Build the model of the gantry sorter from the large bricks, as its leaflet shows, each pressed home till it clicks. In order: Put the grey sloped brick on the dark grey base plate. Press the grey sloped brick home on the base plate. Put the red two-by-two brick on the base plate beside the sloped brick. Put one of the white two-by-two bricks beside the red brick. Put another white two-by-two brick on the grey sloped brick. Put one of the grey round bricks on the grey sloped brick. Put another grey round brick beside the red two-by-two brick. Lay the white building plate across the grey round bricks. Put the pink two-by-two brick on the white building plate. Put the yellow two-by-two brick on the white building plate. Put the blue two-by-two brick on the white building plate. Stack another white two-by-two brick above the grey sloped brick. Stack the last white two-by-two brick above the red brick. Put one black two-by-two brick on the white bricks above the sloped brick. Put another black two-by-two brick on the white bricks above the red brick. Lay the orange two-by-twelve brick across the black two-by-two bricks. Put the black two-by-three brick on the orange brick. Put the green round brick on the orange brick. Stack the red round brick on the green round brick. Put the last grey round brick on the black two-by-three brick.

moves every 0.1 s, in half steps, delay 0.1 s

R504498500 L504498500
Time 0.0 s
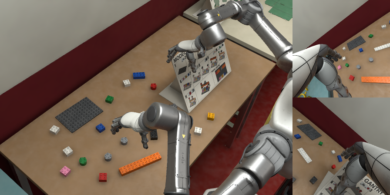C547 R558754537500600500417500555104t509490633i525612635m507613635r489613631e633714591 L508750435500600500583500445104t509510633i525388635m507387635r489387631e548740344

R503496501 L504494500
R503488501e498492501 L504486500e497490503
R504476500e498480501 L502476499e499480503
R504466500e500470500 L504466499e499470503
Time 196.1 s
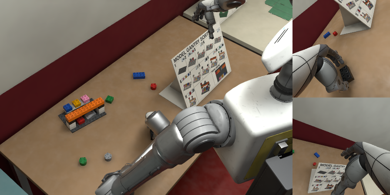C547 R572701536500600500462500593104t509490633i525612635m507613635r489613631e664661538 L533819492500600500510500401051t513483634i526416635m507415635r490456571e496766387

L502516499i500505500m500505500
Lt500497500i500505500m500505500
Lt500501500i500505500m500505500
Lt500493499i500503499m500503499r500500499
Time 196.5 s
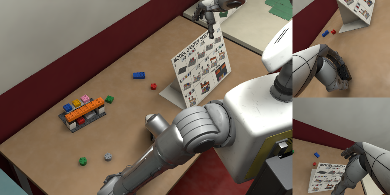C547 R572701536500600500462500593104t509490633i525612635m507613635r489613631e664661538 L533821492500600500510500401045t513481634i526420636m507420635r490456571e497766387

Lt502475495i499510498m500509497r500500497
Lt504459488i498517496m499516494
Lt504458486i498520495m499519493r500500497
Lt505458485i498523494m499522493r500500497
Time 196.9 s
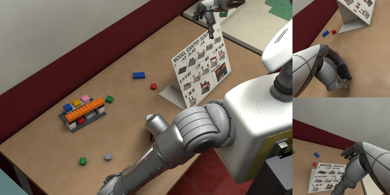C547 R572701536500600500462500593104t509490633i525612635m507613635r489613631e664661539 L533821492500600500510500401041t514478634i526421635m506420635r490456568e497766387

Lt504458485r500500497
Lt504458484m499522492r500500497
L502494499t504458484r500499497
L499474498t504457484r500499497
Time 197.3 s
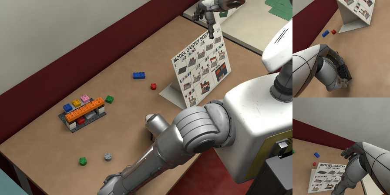C547 R572701536500600500462500593104t509490633i525612635m507613635r489613631e664661538 L533821492500600500510500401041t514478634i526421635m506421635r490456564e497766387

L497448500t504458484r500499497
L487420502501504502500t504458484e458472520
L475404506500510500500t504458484r499499498
L453406509498516501500t504458484
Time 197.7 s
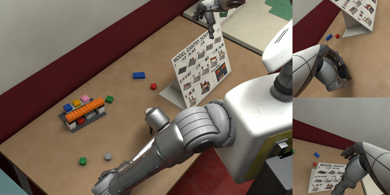C547 R572701536500600500462500593104t509490633i525612635m507613635r489613631e664661538 L530805492500600501507501400041t514478634i526421635m506421635r489455561e489760390

L436418514498522501500t504458484r500499499
L420436518497528500500t504458484r500499500
L406450520499532498500t504458484
L399462523499534498500t504458484
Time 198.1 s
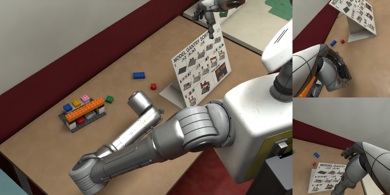C547 R572701536500600500462500593104t509490633i525612635m507613635r489613631e664661538 L516792496499600499490499401041t514478634i526421635m506421635r489454560e475747392

L396472523499536498500t504458484
L394480524500536500500t504458484
L396486523500534500500t504458484
L402490521500530500500t504458484
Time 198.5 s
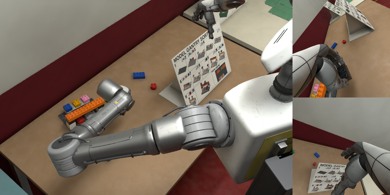C547 R571701536500600500462500593104t509490633i525612635m507613635r489613631e664661538 L490788501499600499461498408041t514478634i526421635m506421635r489453560e459718396

L409494521502528499500t504458484
L414498520500528500500t504458484
L412500521498528501500t504458484
L409504521498530501500t504458484i497523494
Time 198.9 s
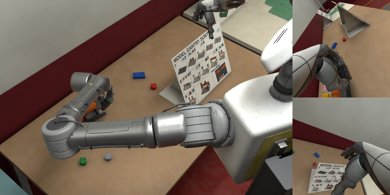C547 R572701536500600500462500593104t509490633i525612635m507613635r489613631e664661538 L470788506499600499442499419041t514478634i526421635m506421635r489453560e456710404

L410510522500532500500t504458484
L422520519500530500500t504458484
L442528515498522501500t504458484
L469528508498512501500t504458484
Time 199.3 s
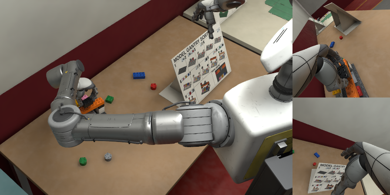C547 R571701536500600500462500593104t509490633i525612635m507613635r489613631e664661538 L453792510501600499426500432041t514478634i526421636m506421635r489453560e460715418

L490522500500506503500t504458484
L501512494t504458484m500521492
Lt504458484
L503498498t504458484
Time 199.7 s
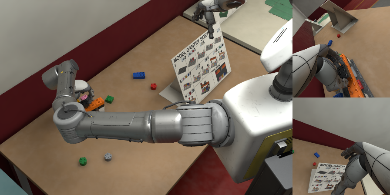C547 R572701536500600500462500593104t509490633i525612635m507613635r489613631e664661538 L451796511500600499424499434041t514478634i526421636m507421635r489453560e461717420

Lt504458484
Lt504458484
Lt504458484
L504496499t504458484
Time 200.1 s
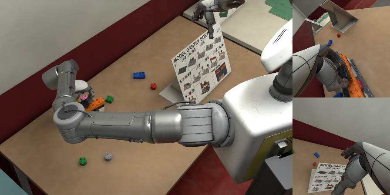C547 R571701536500600500462500593104t509490633i525612635m507613635r489613631e664661538 L451796511500600499425499434041t514478634i526421636m507421635r489453560e461717421

Lt504458484
Lt504458484
Lt504458484
Lt504458484
Lt504458484
L504502499t504458484
L505512497499500498500t504458484
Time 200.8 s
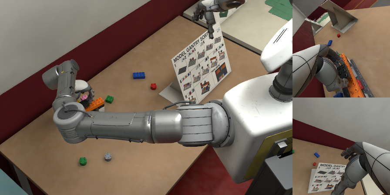C547 R572701536500600500462500593104t509490633i525612635m507613635r489613631e664661538 L451796511499600499425499434041t514478634i526421636m507421635r489453560e461717421

L504516495t504458484
L502512496t504458484
L504506499t504458484
L506502501t504458484
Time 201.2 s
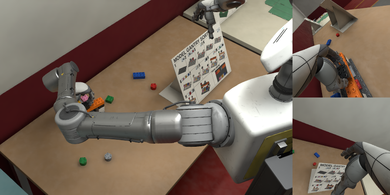C547 R571701536500600500462500593104t509490633i525612635m507613635r489613631e664661538 L451799511500600498425499434041t514478634i526421636m507421635r489453560e462719422

L504500502t504458484
L500500500t504457484
L498500497t504457484
L500500493t504458484
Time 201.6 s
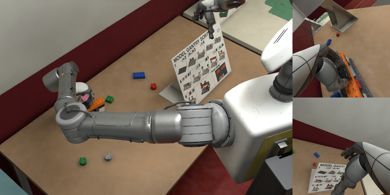C547 R572701536500600500462500593104t509490633i525612635m507613635r489613631e664661538 L451799511500600498425499434041t514478634i526421636m507421635r489453560e462719422

L504500492t504458484
L508500494t504458484
L508502497t504457484
L504502499t504457484
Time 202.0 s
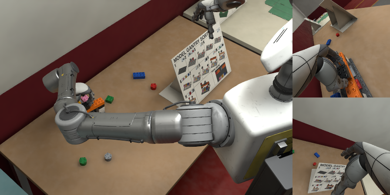C547 R571701536500600500462500593104t509490633i525612635m507613635r489613631e664661538 L451799510500600498425499434041t514478634i526422635m507421635r489453560e462719421

L503506500t504457484
L503512500t504457484
L503516498t504457484
L503522498t504457484
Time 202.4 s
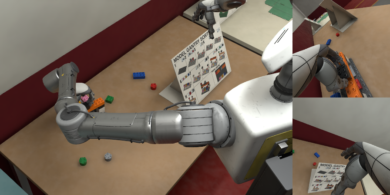C547 R572701536500600500462500593104t509490633i525612635m507613635r489613631e664661538 L451800510500600498425499434041t514478634i526422635m507421635r489453560e463720422

L503524498t504457484
Lt505457484
Lt505457484
Lt505457484
Lt505457484
L502514499t502477495i499511498m499511497
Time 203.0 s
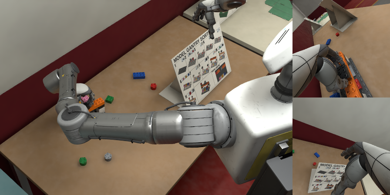C547 R572701536500600500462500593104t509490633i525612635m507613635r489613631e664661539 L451801510500600498425499434041t514479634i526422635m507422634r489453560e463720423

L503502498t500499500i500500501m500500501
L503498498t500501500i500499500m500499500
L502498499
Li500499500m500499500
L502492496t500500499i500499500m500499500
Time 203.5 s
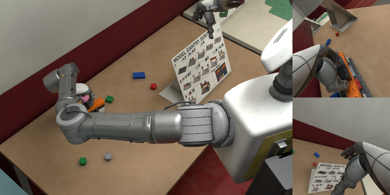C547 R571701536500600500462500593104t509490633i525612635m507613635r489613631e664661538 L451801511500600498425499434046t513482634i526420636m507420635r489453560e463720422

L505488497t499504500i500495500m500495500
L503484498t499507500i499492500m500491500r500502505
L503472498i499492499m500491500r501503507
L504456499m500496500r501503507
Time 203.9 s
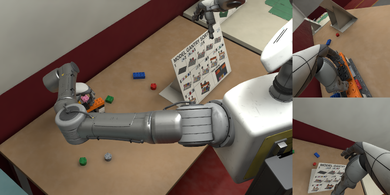C547 R572701536500600500462500593104t509490633i525612635m507613635r489613631e664661538 L451799510500600498425499434055t513485634i526415636m507414635r489454562e462719421

L502448499t500501500i500499500r500501505e490472500
L503452498t500499500r500500504
L503468498
L504486499
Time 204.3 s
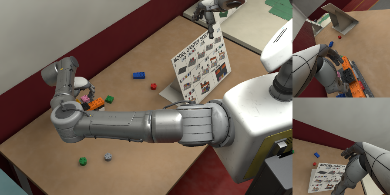C547 R572701536500600500462500593104t509490633i525612635m507613635r489613631e664661538 L451789510500600498425499434061t512488634i525411635m507410635r489457570e459713418

hold
hold
hold
L503476488t501496500i500503500m500503500
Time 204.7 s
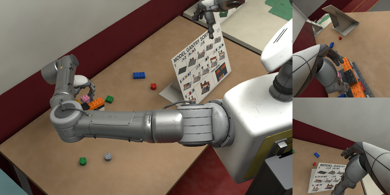C547 R571701536500600500462500593104t509490633i525612635m507613635r489613631e664661538 L451788510500600498425499434061t512487634i525411635m507410635r490457571e459713419

L506456471500498500500t501495500i500505500m500505500
L509454440500494500500t501495500i500505500
L510466411500490500500t501496500i500505500m500505500
L510478397502488499500t500501500i500501500m499500500e485454400
